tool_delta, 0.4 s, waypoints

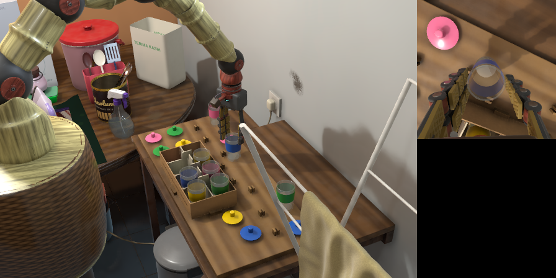R 33 972 1462, 0 100 0, 77 0 -64, 55. Base. Camera 1085, -3 56 83, 100 5 0

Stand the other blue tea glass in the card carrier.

R487488452500500500494 B500500500
